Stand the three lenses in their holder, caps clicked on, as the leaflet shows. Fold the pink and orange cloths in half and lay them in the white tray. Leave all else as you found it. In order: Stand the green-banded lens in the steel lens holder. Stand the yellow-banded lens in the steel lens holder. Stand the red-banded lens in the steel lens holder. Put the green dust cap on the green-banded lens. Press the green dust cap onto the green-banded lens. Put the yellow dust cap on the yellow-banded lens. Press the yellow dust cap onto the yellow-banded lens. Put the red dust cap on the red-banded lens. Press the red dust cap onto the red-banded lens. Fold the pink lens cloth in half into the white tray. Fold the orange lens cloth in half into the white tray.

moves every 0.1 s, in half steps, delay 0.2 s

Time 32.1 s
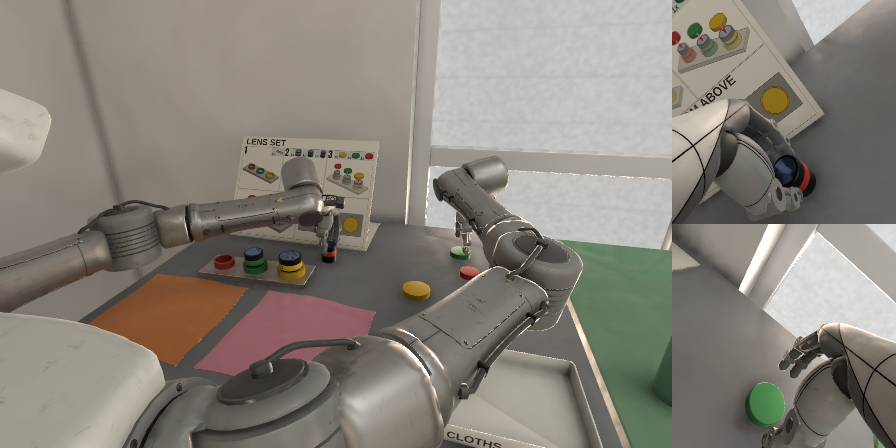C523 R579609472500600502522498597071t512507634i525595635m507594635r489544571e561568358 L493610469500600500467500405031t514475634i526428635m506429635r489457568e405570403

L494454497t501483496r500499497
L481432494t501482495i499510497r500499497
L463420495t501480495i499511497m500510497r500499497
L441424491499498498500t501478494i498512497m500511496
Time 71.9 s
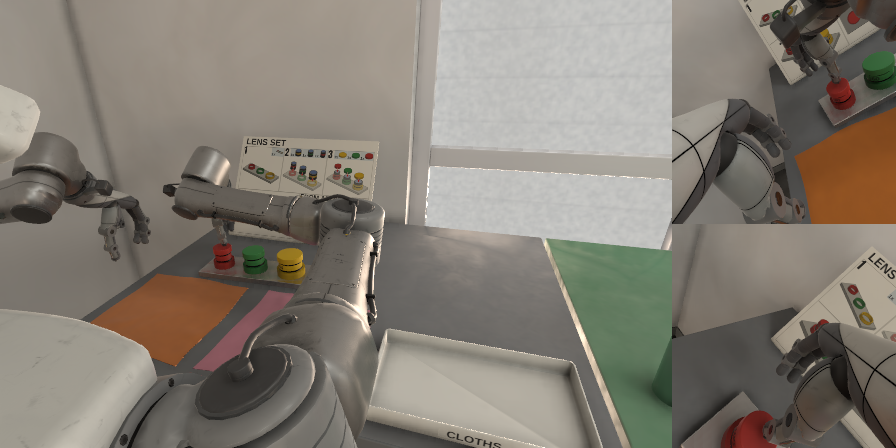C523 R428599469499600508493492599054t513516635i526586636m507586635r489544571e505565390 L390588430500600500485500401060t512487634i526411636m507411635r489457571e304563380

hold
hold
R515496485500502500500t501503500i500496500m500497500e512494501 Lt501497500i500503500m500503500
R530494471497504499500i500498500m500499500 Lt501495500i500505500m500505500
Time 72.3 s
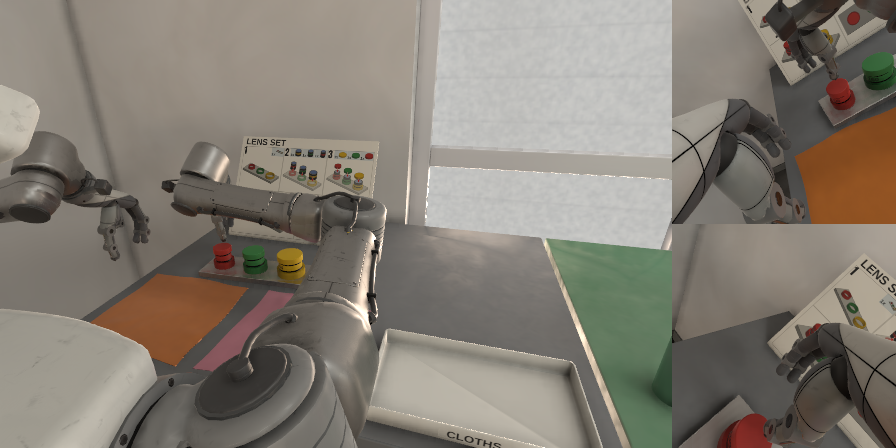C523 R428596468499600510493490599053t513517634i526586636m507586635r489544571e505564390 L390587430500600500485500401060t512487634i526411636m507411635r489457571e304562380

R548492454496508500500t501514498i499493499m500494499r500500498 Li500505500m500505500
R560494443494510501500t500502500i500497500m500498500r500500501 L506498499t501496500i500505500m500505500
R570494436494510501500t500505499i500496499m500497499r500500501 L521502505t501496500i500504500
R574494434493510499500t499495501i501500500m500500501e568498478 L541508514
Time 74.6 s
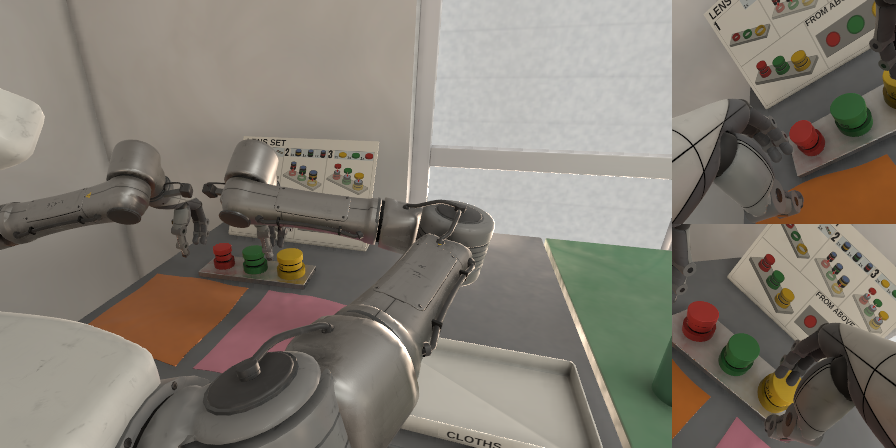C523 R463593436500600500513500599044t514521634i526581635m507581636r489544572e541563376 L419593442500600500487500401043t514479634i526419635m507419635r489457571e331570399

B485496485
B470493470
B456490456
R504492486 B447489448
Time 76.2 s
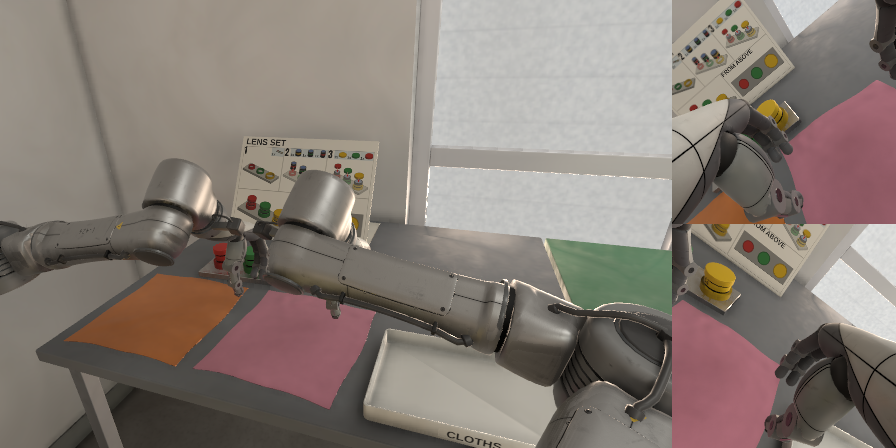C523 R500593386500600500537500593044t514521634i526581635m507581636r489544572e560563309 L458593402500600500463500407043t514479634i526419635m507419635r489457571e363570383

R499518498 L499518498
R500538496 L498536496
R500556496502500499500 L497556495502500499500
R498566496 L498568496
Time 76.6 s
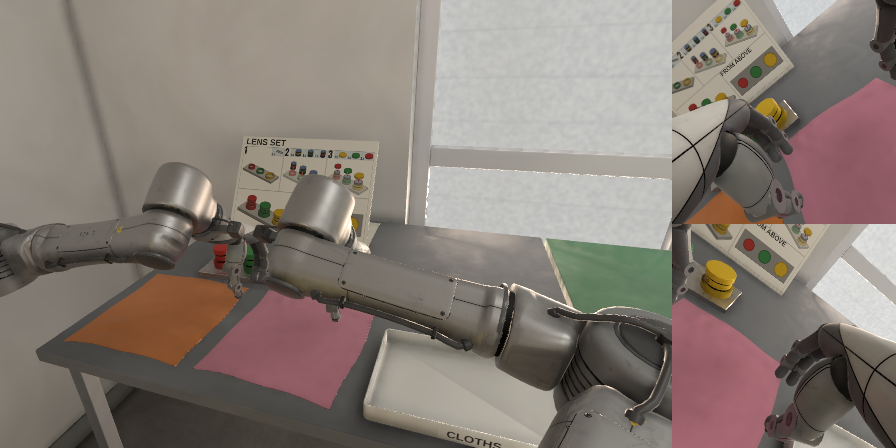C523 R500596386500600500537500593044t514521634i526581635m507581636r489544572e560564308 L458596402500600500463500407043t514479634i526419635m507419635r489457571e363570383

R498564496502500499500 L498564496502498499500
R500552496 L498552496
R500538496 L498538496
R498530496 L498530496
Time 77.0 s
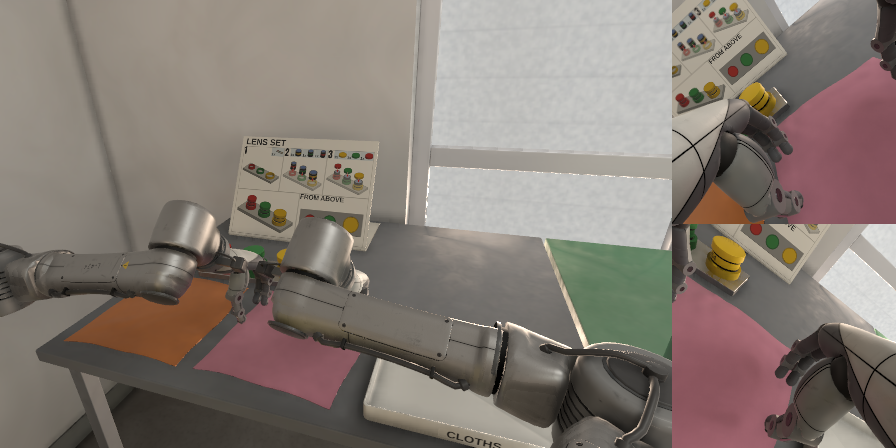C523 R500609386501600501537499593044t514521634i526581635m507581636r489544572e560572307 L458609402501600501464501407043t514479634i526419635m507419635r489457571e361579381

R499524498 L501524497
R499522498 L501522497
R501512497
Re500500500 L499506498
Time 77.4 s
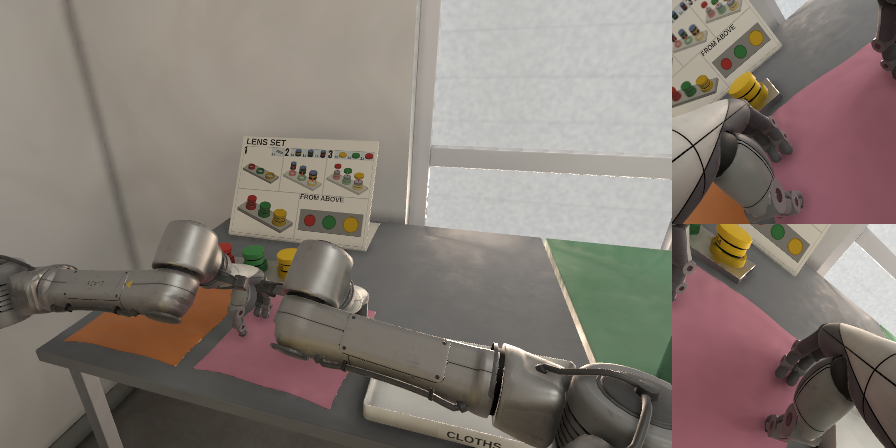C523 R500616385501600501537499593044t514521634i526581635m507581636r489544572e560577306 L457616402501600501464501407043t514479634i526419635m507419635r489457571e360584380

Rm500499500
R500506500
Rt500501500i500499500m500498500 Lt500499500i500502500m500501500
Rt501505500i500495500m500494500 Lt501495500i500505500m500505500
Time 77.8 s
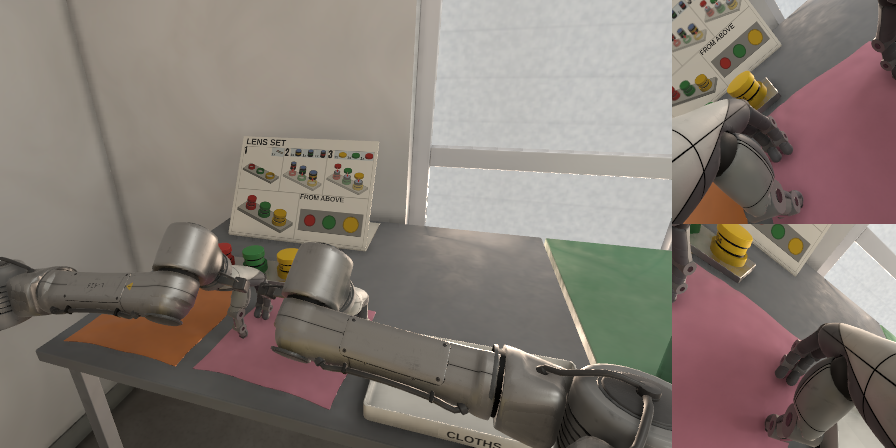C523 R500616385501600501537499593044t514521634i526581635m507582636r489544572e561577306 L457616402501600501464501407043t514479634i526419635m507419635r489457571e360585380

Rt501508500i500492500m500491500 Lt501492500i500509500m500508500
R501508497t502512500i500490500m500488500 L499508498t502488500i500512500m500511500
Rt500501500i500489500m500500499 Lt502488500i500513500m500512500
Rt501509498i499497499m500496498r500500499 Lt502486500i500507499m500505500
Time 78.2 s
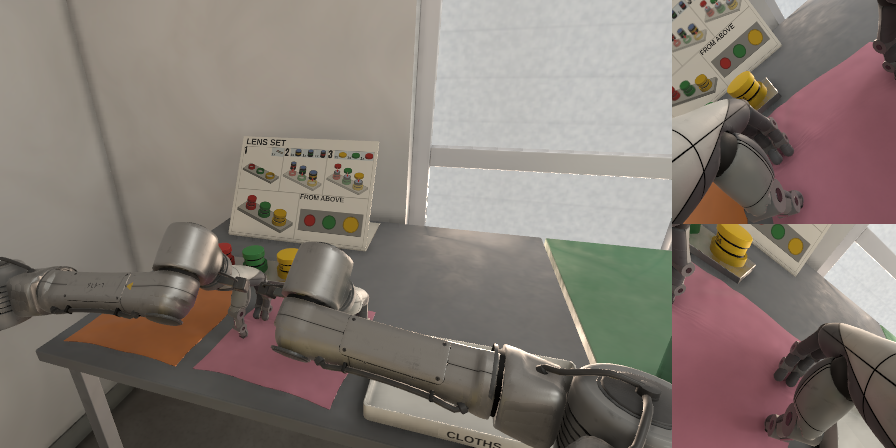C523 R500616385501600501536499593039t514521634i526575635m507578636r489544572e560577306 L457616402501600501464501407038t514479634i526424636m507425635r489457571e360585380

R501508502t502523494i498492497m499490496r500500497 Lt502487499i500507499m500505500
Rt504535489i498489495m499482494 Lt501493499m500501500
Rt504536488i498488496m499485495r500500497 L501508502t502481495i499509498m500508498r500500498
R501502502t501520492i499491498m500490497r500500497 Lt504469490i498514496m499512495r500500497
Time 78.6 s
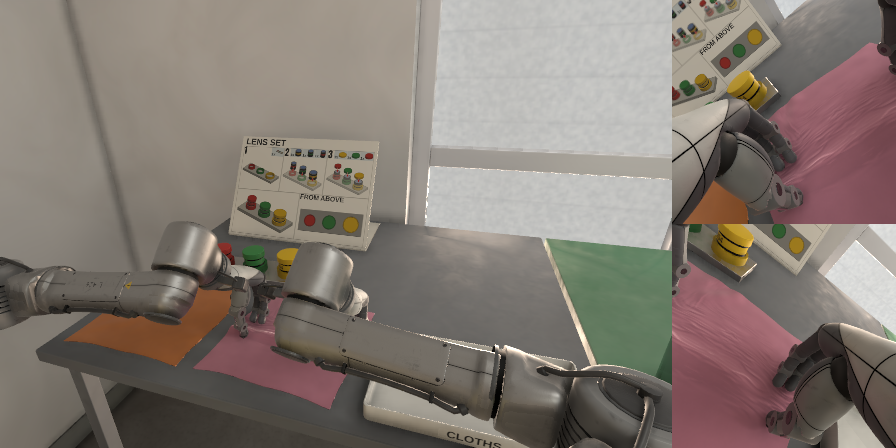C523 R499616385501600500536499593018t516533633i525565633m506569633r489544570e560577306 L457616401501600500464501407026t514476636i526434635m507434635r489457571e360584380

R501504497t500514494i499491498r500500497 Lt504464488i497514495m499513494r500500497
Rt500515493m500494498r500500497 Lt502479492i498508497m500507496r500500497
R501506497500500500500t501516493i499490497m500493498r500501497 L499502498t500489496i499505498m500503499r500500497
Rt500515494r500501497 L499504498t500493498i499504499m500501500r500500497
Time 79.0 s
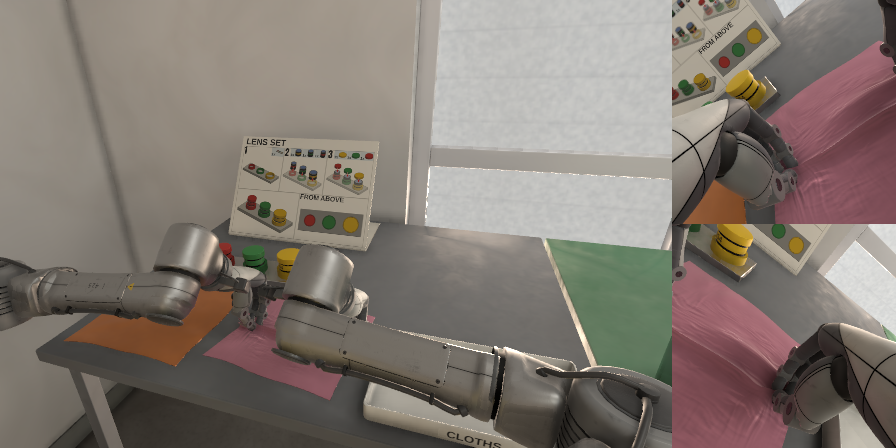C523 R500617385501600501537499593000t518547629i524561633m506560631r489544566e561578306 L458617402501600501464501407000t518457631i525443633m506444631r489457569e360585380

Rt500512496i499491498m500495499r500501497 L497506499501500502500t499495499i500503500m500501501r500500497
Rt500509498i499493499r500501497 L497508499t499498500i500502500m500500501r500499497
Rt499506499i499494499m499497500 Lt499500501i500501501m500499501r500499497
Rt499503500i500496499m500499500r500501498 L499510498t499501501i500500501m500499501
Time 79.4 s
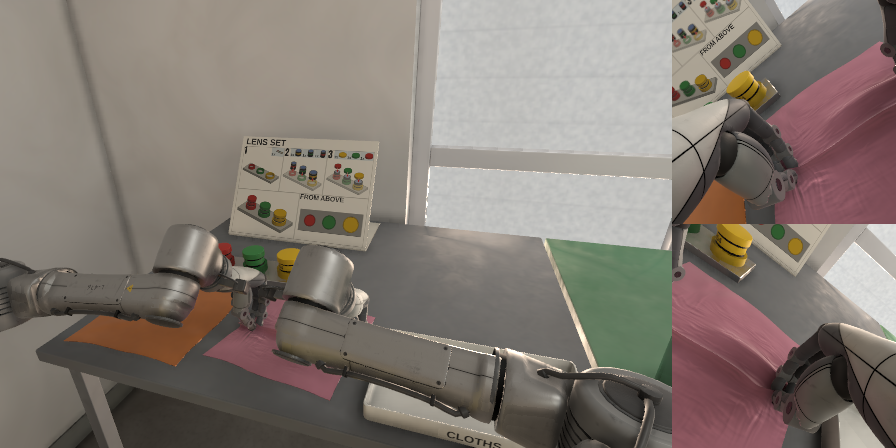C523 R500617385501600502536498593000t518546630i525560634m507559632r489545562e561578306 L458617402501600502464502407000t518457631i525443634m506444633r489457565e360585380

Rt499500501i500497500m500500501 Lt499502501m500498501r500499499
Rt499498501i500498500m500501501 Lt499502501r500499501
Rt499496502i500499501m500502501r500500501 L499510498t499503501i501498501m500499501r500500503
R499508498r500499503 Lt499504501r500501504
Rt499497502i501501501r500499504 Lm501499501
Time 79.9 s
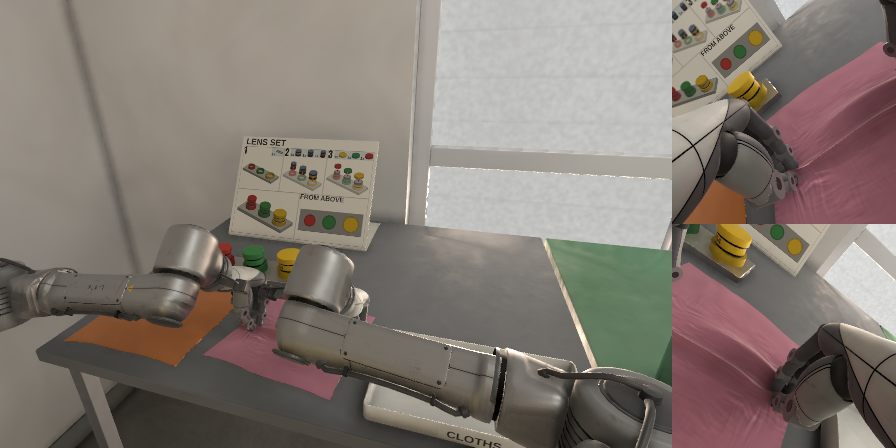C523 R500616385501600502537498593000t518544632i525559634m507559634r489546560e561578306 L458616402501600502464502407000t517459633i525444634m506442634r489455562e360585380

Rt499497501r500499504 L498508496r500501503
R498508496m500500501r500499504
Rr500499504 Lr500500502
R498506496t499496501 Lt499504501r500500502
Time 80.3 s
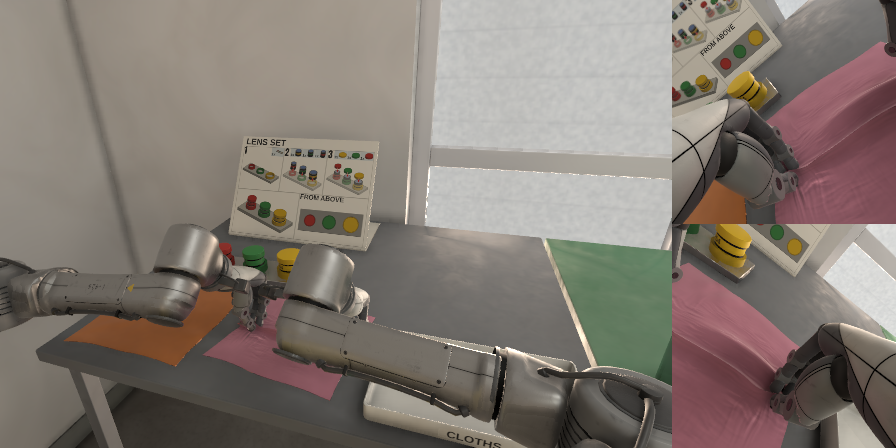C523 R500616385501600502537498593000t517543633i525558635m507561634r489545564e561578306 L458616402501600502464502407000t517459633i525444634m507443634r489456567e360585380

Rr500500502 Lm500498501
Rr500500502
hold
hold
Rt499500500i500499500m500499500 Lt499500500i500499500m500500501
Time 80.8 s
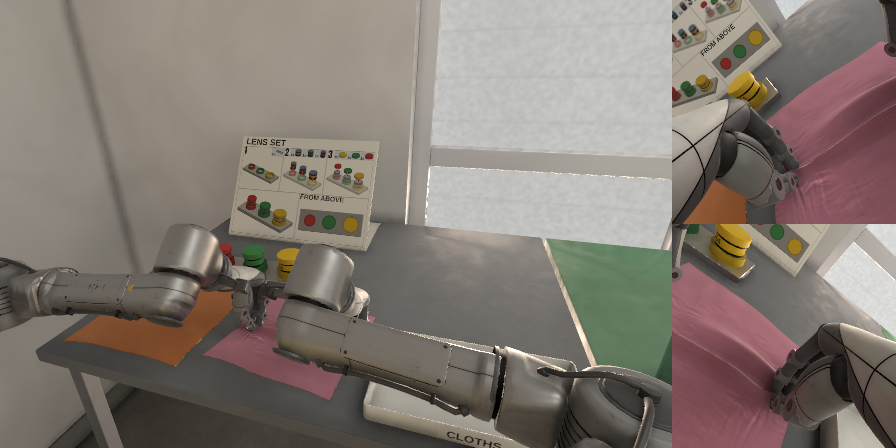C523 R500616385501600502537498593001t517542633i525558635m507560635r489544569e561577306 L458616402501600502464502407000t517460633i525444634m507442634r489456569e360585380

R498504496t500502499m500498499r500500497 L499506498t500498500i500501500m500501500r500499497
R498502496t500503499i500498499 L499504498t500498500r500500497
R498498496t500503499m500498499r500500497 L498498496r500500497
R498480496t500502500r500500497 L498480496t500497500m500501500r500500497
R498458496t500502500 L498460496498500501500
R498438496498498501500t500502500r500501497 L498440496i499502500m500502500r500499497
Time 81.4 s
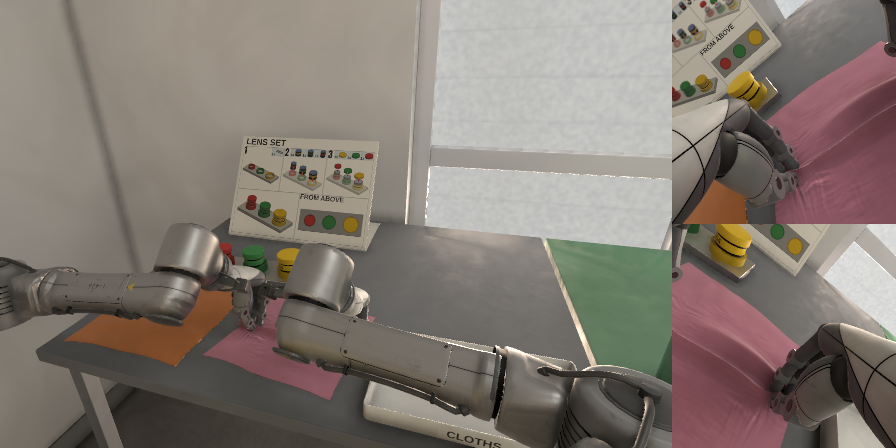C523 R500616385501600501537499593000t517543633i525558635m507559634r489544566e561577306 L458616402501600501464502407000t517459633i525444634m507443634r489456567e360585380

R498434496m500499500 L498434496498500501500t500497499
R499440498498500501500t500503499 L501440497i499503499m500502499r500499498
R499454498t500503499r500501499 L499452498498500501500t500496499i500503499m500502499
R501474497t500503499m500499500 L500472500t500496499
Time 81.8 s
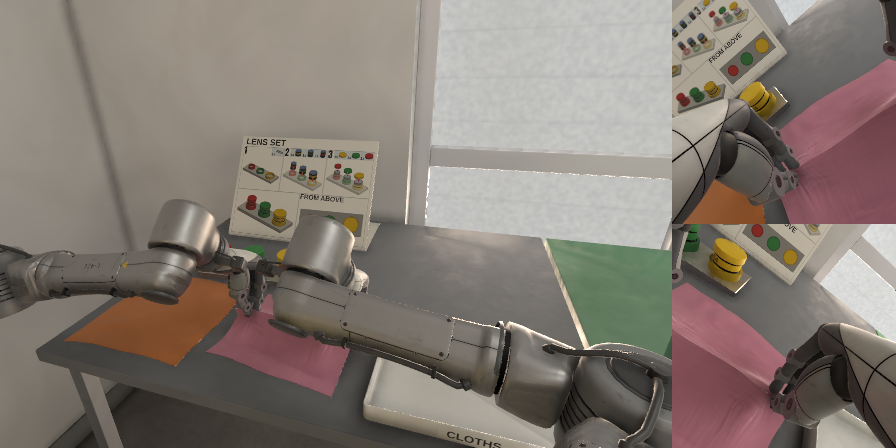C523 R499605385500600500536500593000t517543633i526558635m507559634r489545563e561571307 L457606402500600500464500407000t517459633i525444635m507444635r489455563e361579381

R501490497t500503499 Lt500496499
Rt500503499 L501498497t500496499i499503499
Rt500503499 Lt500496499
Rt500503499m500499499
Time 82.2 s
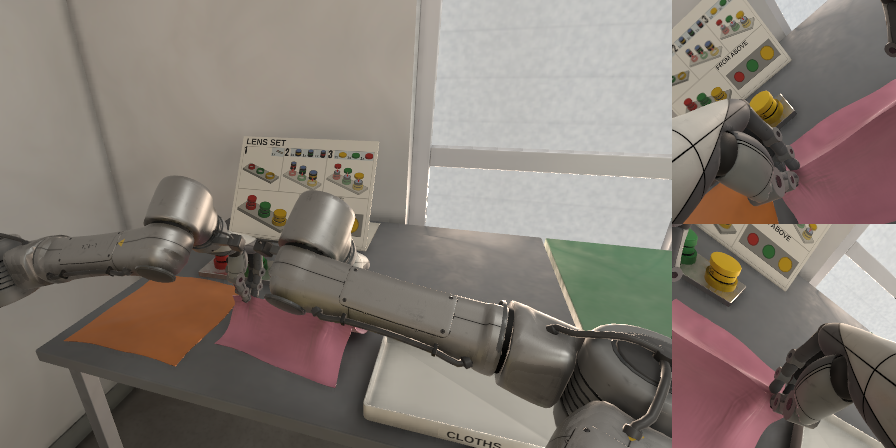C523 R500599385500600500536500593000t517543633i526558635m507558634r489546562e560568308 L457600402500600499464499407000t517459633i526445635m507444634r489455562e362575382

Rt500503499
R499490498t500503499 L499490498
R499474498t500503499i499497500e497482504 L499472498
R501454497t500503499e499468503 L501452497
R503438496t500503499 L502436495
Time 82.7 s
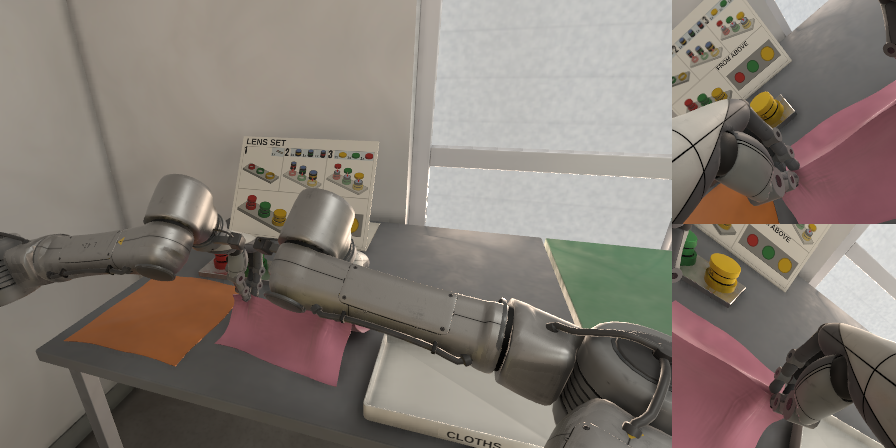C523 R499598385500600500536500593000t517544633i526558635m507558634r489546562e560567308 L457598402500600499464499407000t517459634i525445635m507444634r489455562e362575382

R508428494t500503499m500498500 L506428490e514452506
R516426487t500504499 L517424484e519430506
R530438475t500504499 L531436472e530428505
R547452464t500504499i500497499 L546450462e542430503
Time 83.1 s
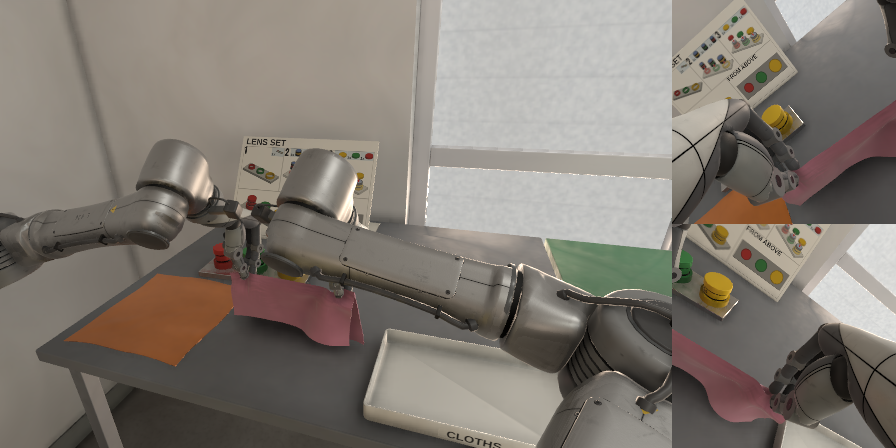C523 R501585385500600500536500593000t517543633i525557635m507558634r489546562e560559308 L458585401500600499464499407000t517459634i525445635m507444634r489455562e364567383

R563468453500498500500t500504499 L560468450e557440501
R576484442t500504499 L574484438502498499500e572440498
R584494436498496501500 L583496431502496499500e584450496
R590498430t500505499 L588496427e592446490
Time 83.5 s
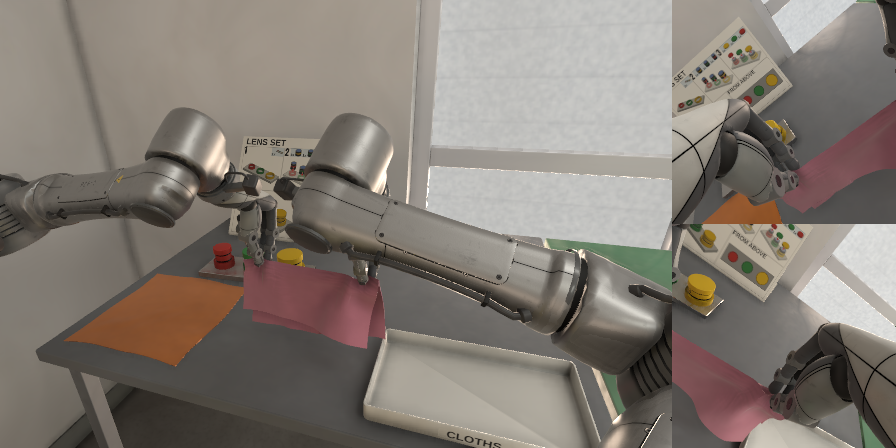C523 R511576377500600500535500594000t517543633i526557635m507557634r489546562e567553300 L469576392500600500464499407000t517459634i525445635m507444634r489455562e373551384

R591498429t500505499i499496499 L590498426500498500500e598452484
R591498429499498498500t500505499 L588498427e598446476
R591498429t500505498m500497499 L587500425499498498500e600456470
R591498429500498500500t500505498 L587498425499498498500
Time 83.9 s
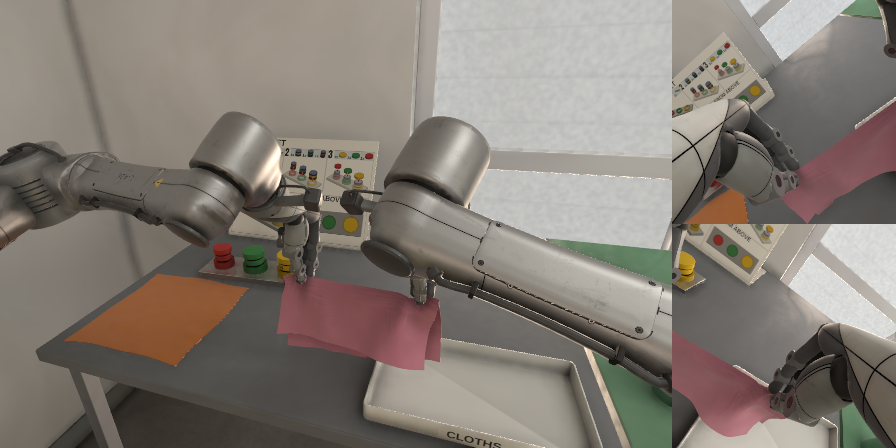C523 R531576362500600500534500594000t517544634i526558636m507558635r489546562e579553278 L488576377499600500466500406000t517459634i525445635m507444634r489455562e392539382

R590498430t500505498i499495498 L588498427499498498500e603474459
R587498434500498500500t500506498 L586498427e598464450
R578496438499498498500t500506498 L577496432499498498500e589474451
R565496448499498498500t500506498 L565498443e577492457
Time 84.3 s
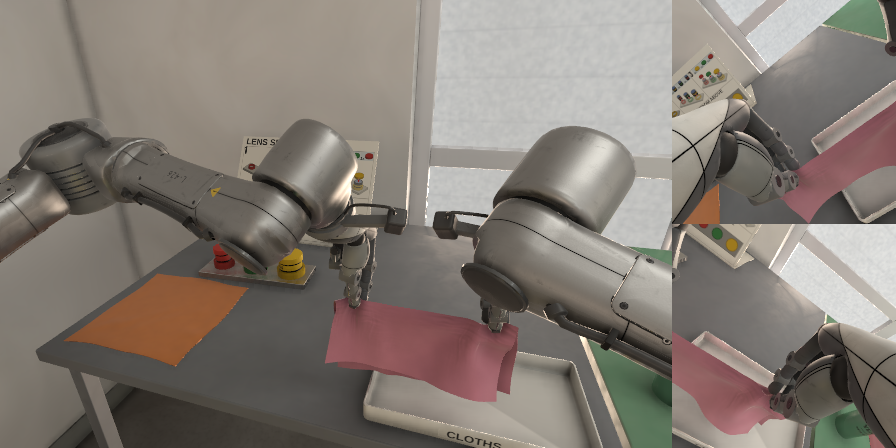C523 R551576347500600500532500595000t517543634i526557635m507557635r489546562e584550250 L508576361499600500468500405000t517459634i525445635m507444634r489455562e414531374

R549498460t500506498 L548498459
R535498472t500506498 L532498472502500499500
R520498483t500506498 L518498483
Rt500506498 L507498492
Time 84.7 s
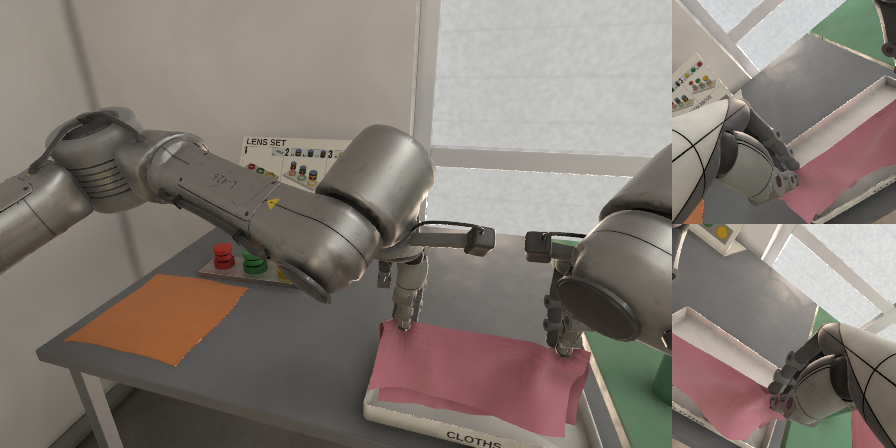C523 R564576337500600500531500595000t517543634i526557635m507557635r489546562e583544230 L521576350499600500469499405000t517459634i525445635m507444634r489455562e430527365

R499498498t500506498
Rt500506498 L497498499499500498500
Rt500506498
Rt500506498
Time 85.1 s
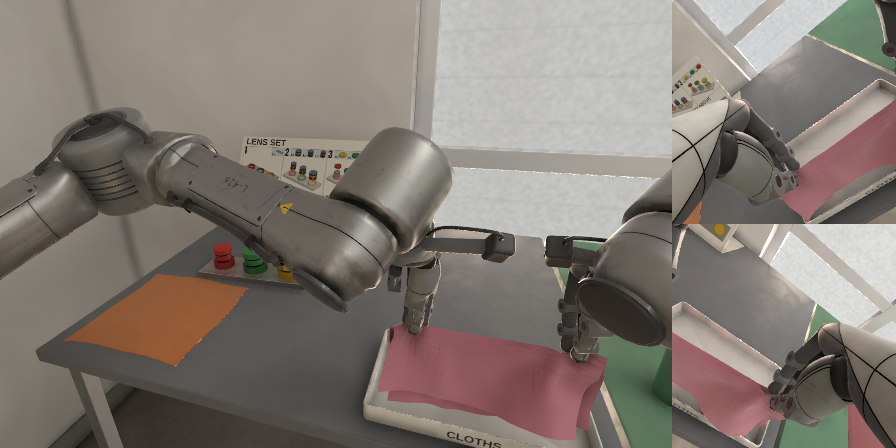C523 R566576336500600500531500595000t517543634i526557635m507557635r489546562e582542227 L523576349499600500469500405000t517459634i525445635m507444634r489455562e433527363

Rt500506498 L495498498
R495496498t500506498
Rt500506498
Rt500506498 L496498500
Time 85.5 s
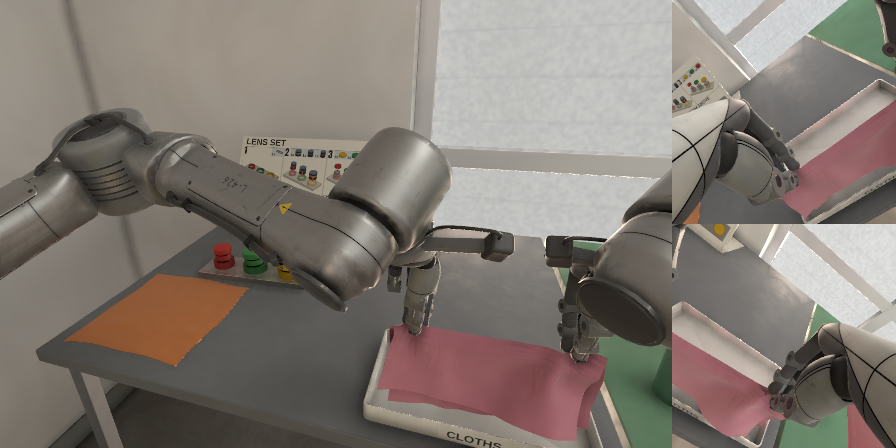C523 R567576336500600500531500595000t517543634i526557635m507557635r489546562e582542227 L523576349500600500469500405000t517459634i525445635m507444634r489455562e433527363

Rt500506498
Rt500506498
Rt500506498
Rt500506498
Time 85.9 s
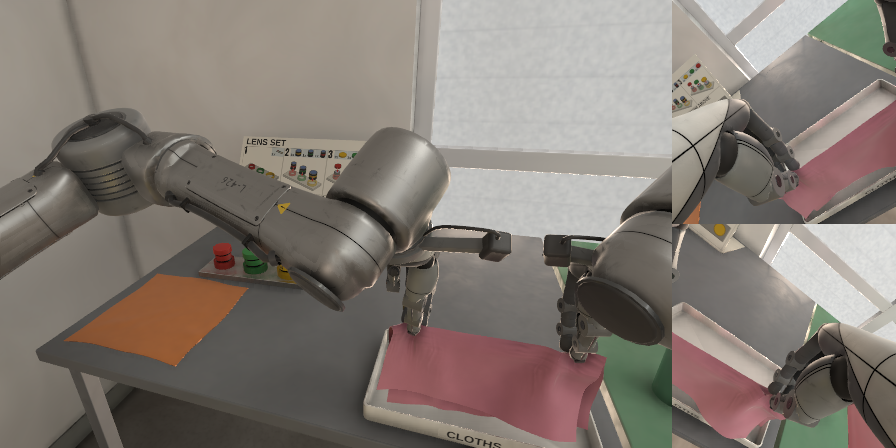C523 R566576336500600500531500595000t517543634i526557635m507557635r489546562e582542227 L523576349500600500469500405000t517459634i525445635m507444634r489455562e433527363

R497500499t500506498 L497500499
R497516499t500506498 L497516499
R497536499500498500500t500506498 L496534502
R499548507t500506498 L500548509
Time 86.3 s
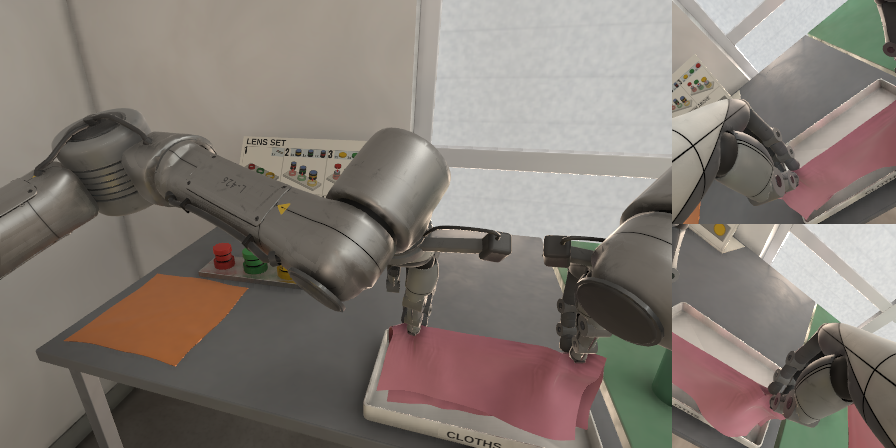C523 R566576336500600500531500595000t517543634i526557635m507557635r489546562e582542227 L523576349500600500469500405000t517459634i525445635m507444634r489455562e433527363

R503552514t500506498 L503552519
R505554522t500506498 L506552524
R505550527t500506498 L506550528
R506546533498500501500t500506498 L508546532498498501500
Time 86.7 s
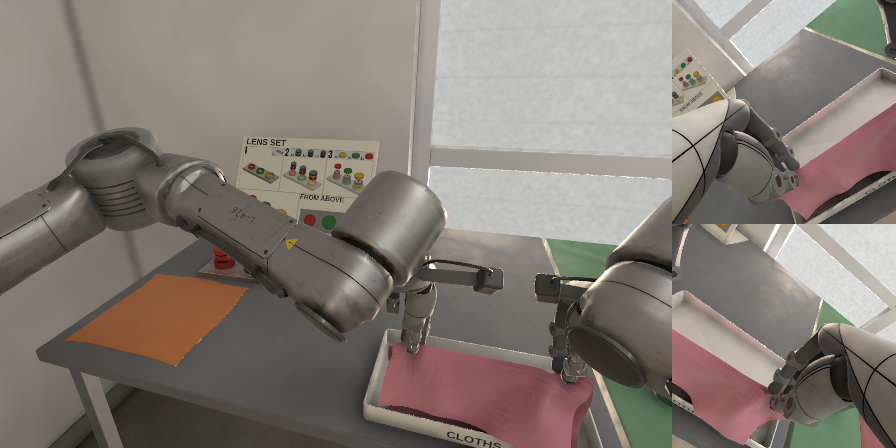C523 R567587338500600499530501595000t517543634i526557635m507557635r489546562e583546228 L524587352499600500469500405000t517459634i525445635m507444634r489455562e434533365

R511540537495500503500t500506498 L508542537496498500500e501528506
R510540540492500502500t500506498 L510540540494500501500
R511538542492500502500t500506498e505534556 L510538545492500502500
R512536544494500501500t500506498 L512536544492500502500
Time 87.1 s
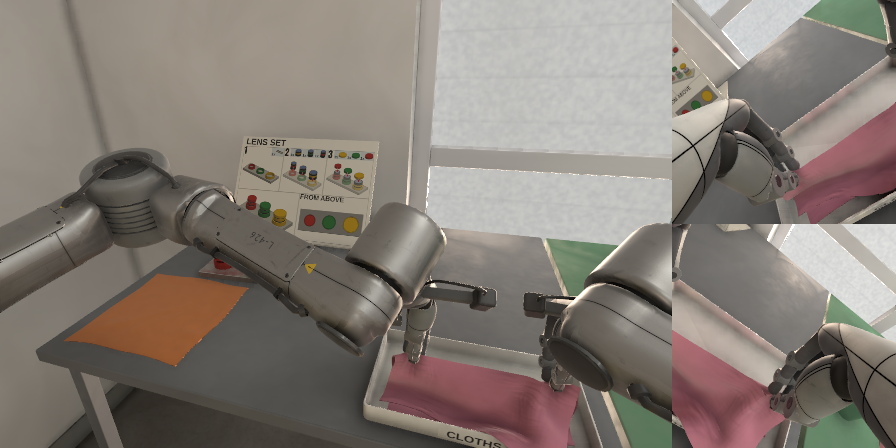C523 R569597345498600496530504595000t517543634i526557635m507557635r489546562e585554235 L526597359499600497470497405000t517459634i525445635m507444634r489455562e434540367

R512534544494500501500t500506498 L512536544492500502500
R511536542492500502500t500506498 L512536544492500502500
R511536542492500502500t500506498 L511538542491500500500
R509532538494500501500t500506498 L508532537494500501500
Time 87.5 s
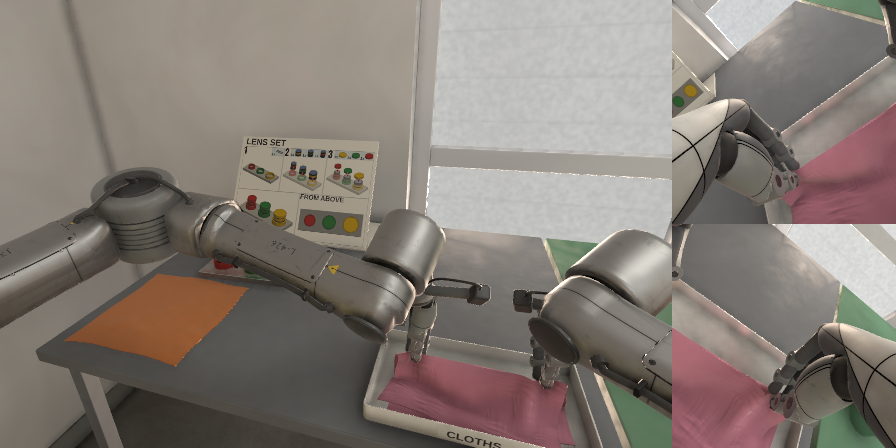C523 R572606355496599490530510595000t517543634i526557635m507557635r489546562e585561247 L529605369496600491470490405000t517459634i525445635m507444634r489455562e434546368

R507524530496500500500t500506498 L507524530496500500500
R503512514t500506498 L504512516
Rt500506498 Le505500497
R496498497t500506498
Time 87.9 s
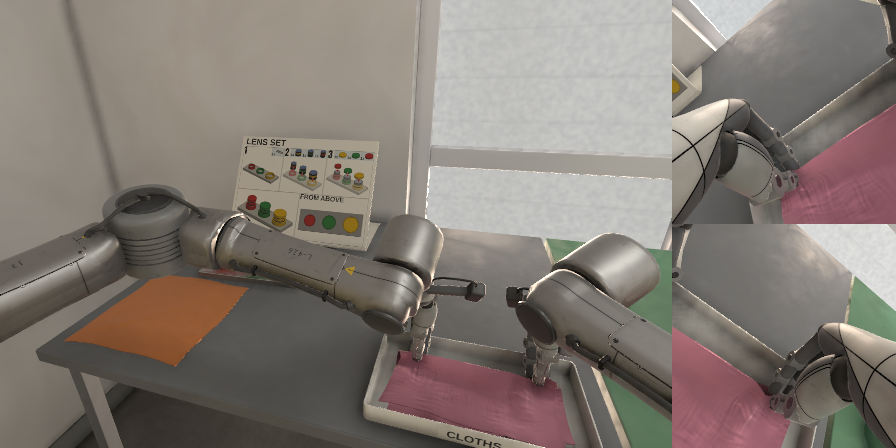C523 R574612362495599485529516594000t517543634i526557635m507557635r489546562e584567257 L531612376495599486470485406000t517459634i525445635m507444634r489455562e435552368

Rt500506498
Rt500506498
Rt500506498 Lt500495498
R497492499t500502499i499500500m500502500r500500501 L496494497t500499499i500499500m500499500r500500501
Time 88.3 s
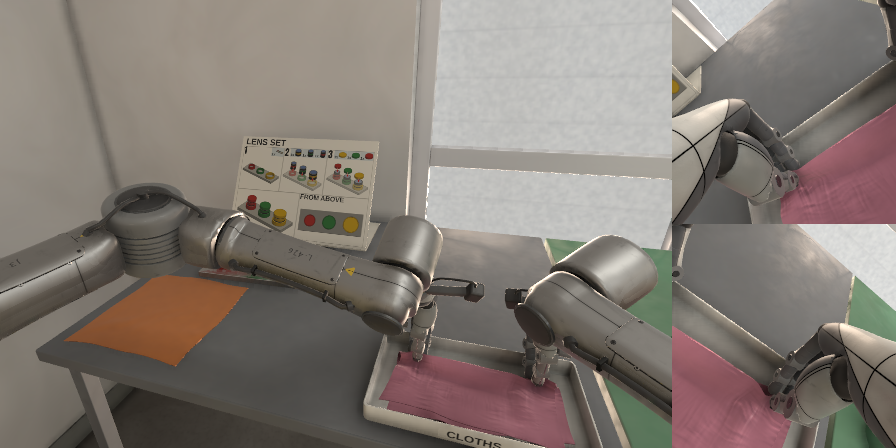C523 R574613362495599486529515594000t517543634i526557635m507557635r489546562e584567257 L531612376495599486470485406000t517459634i525445635m507444634r489455562e435552368

R498486496t498491501i500511501m500512501r500498505 L495488496t498509500i501488501m500487501r500501505
R498482496t497480501i501519501m500518501r500499506 L496484497t497518501i501475502m500479501r500501506
R496484497t496479501i500522500m500518501r500499506 L496482497t497519501i500481500r500501506
R497484499m500514500r500499505 L497482499i499486499m500486500r500501505
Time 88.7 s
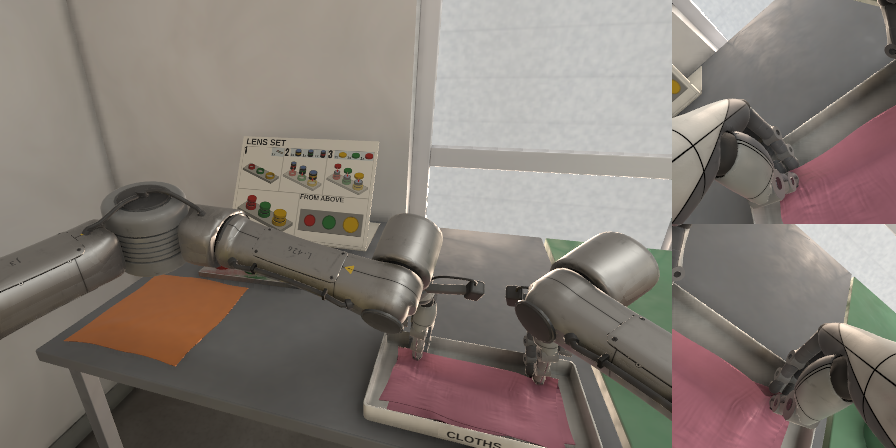C523 R575611362495599486529515594007t517539634i526562636m507563635r489545565e584566257 L531611376495599486470485406008t516463633i526439636m507438635r489455565e435551368

R497484499t499494499 L497484499t499506500
R497474499 L497476499i500496500
R498464501504500498500 L498464501504500498500
R496450505505500497500 L496452505
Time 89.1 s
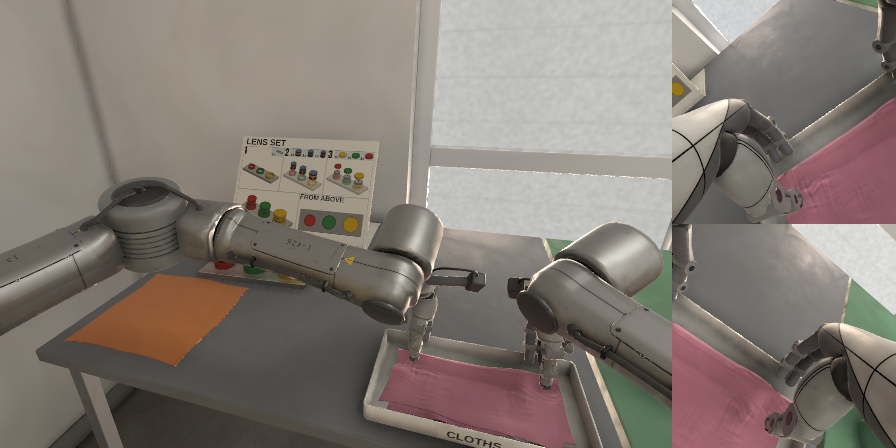C523 R574608362495599486529515594042t514522634i526580636m507580635r489543571e584565257 L531608376495599486470485406042t514479634i525420635m507420635r489457571e435549368

R489442508 L488444507504500500500
R473448512504500498500 L473448512506500499500
R452464516505500497500 L452464516e458476520
R428482522 L428482522504500498500e438486533
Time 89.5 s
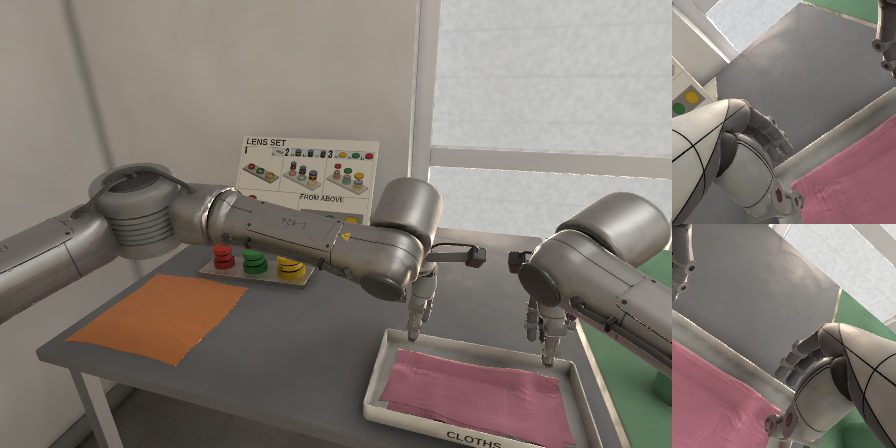C523 R573598363496599488530512595043t514521634i526581636m507581635r489543571e584562258 L530598377496599489470489405044t514479634i525419635m507419635r489457571e434545368

R408492528503500501500 L408492528e419494540
R395498533503500501500 L397498532502500499500e406498541
R388500532502500499500 L389500534e400502537
R386500533502500499500 L386500533501500502500e394502531
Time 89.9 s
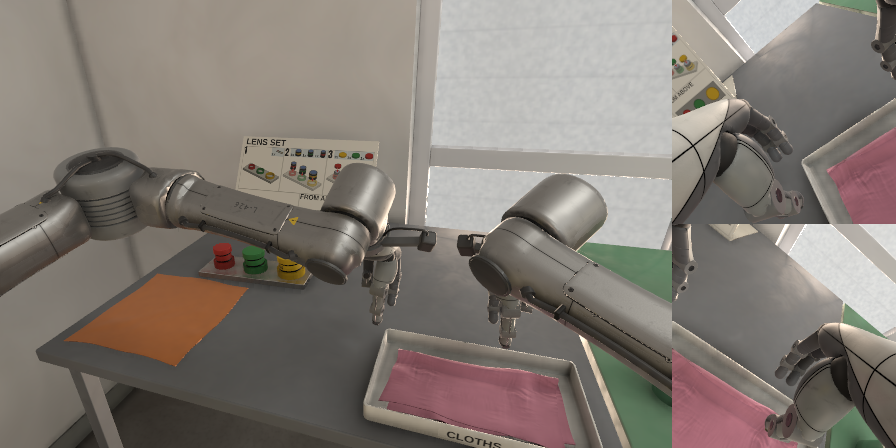C523 R557595369497600491530509595043t514521634i526581636m507581635r489543571e583562266 L514594383498600492469492405044t514479634i525419635m507419635r489457571e420541374

R386498533502500499500 L384500534501500502500e393502525
R388498532502500499500 L387500535e389502518
R388500532502500499500 L387500535502500499500e390504510
R386500533503500501500 L387500535e391504503
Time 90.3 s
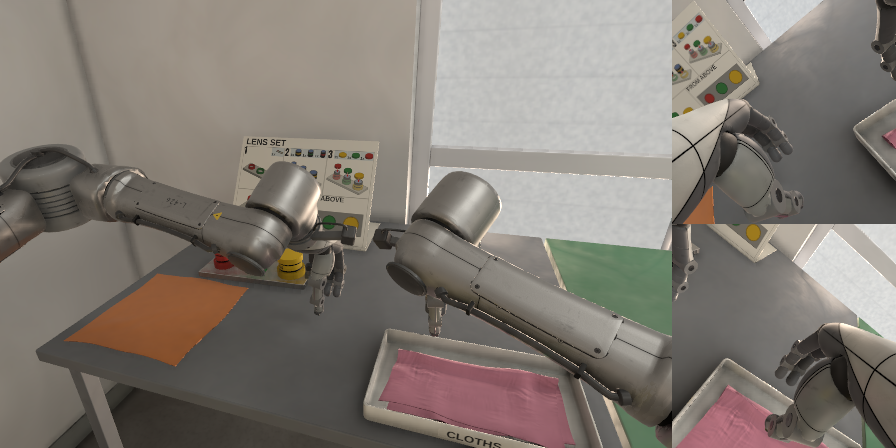C523 R534595376498600492530508595043t514521634i526581636m507581635r489543571e577564282 L491595390498600494469493405044t514479634i525419635m507419635r489457571e397540381

R386498533504498500500 L386500533e392504496
R386498533 L386498533503500501500e388504489
R388500532502500499500 L386500533e390502481
R388500532502500499500 L387500535
